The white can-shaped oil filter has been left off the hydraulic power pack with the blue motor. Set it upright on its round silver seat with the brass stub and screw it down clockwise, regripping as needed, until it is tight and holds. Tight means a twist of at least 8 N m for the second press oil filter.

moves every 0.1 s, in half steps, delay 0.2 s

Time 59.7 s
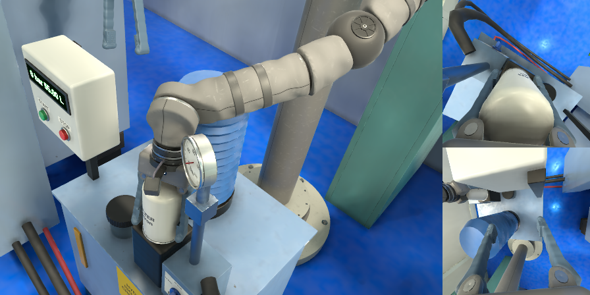C542 R459603439507594466423527558096e451528543 L488657363493598480407501536080e566566403

L502498502
R500500500 L502496502
L504496503503490496500
L504496503505478497500
L505498503506468499500
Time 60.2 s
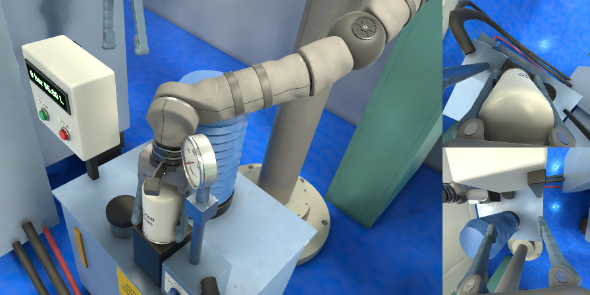C542 R459603439507594466423527558096e451528543 L488657363493598480407501536086e567566402

L505500503506464499500
L506500501504466499500
R500500500 L506502501502470498460
L504508501502480498460
L502520500502488500460
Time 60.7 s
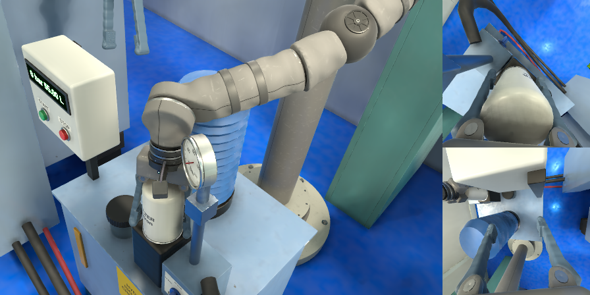C542 R459603439507594466423527558096e451528543 L489657363498599483401501516094e562565405

L500520500500498500500
L502520500
L502520500500512498490
L502520502500522498490
R498502498 L500520502500534498490
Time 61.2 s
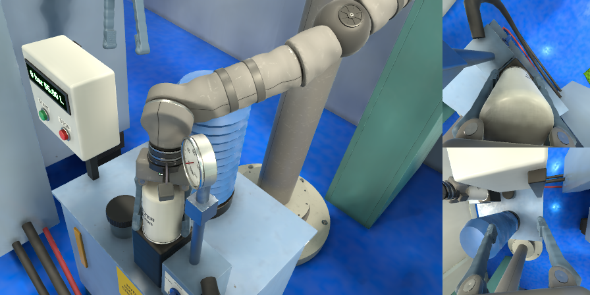C542 R459603439507594466423527558096e451528543 L489658363498599483400500507081e560564407

L498520502500546498490
L495520503500558498500
L495520503500570498500
L493520503500578498500
L494520501500580498500
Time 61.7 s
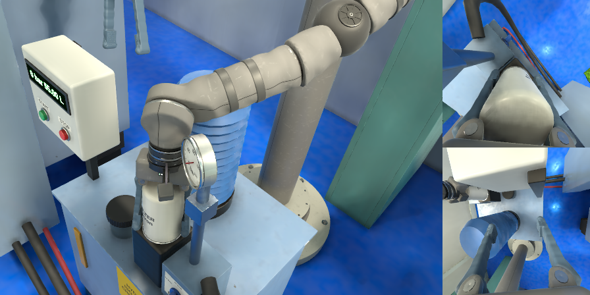C542 R459602439507594466423527558096e450528543 L489658363498599484400500508081e560563407

L498504498500498500500
R497504495 L498504498502492498500
hold
R500500500 L496504501
hold
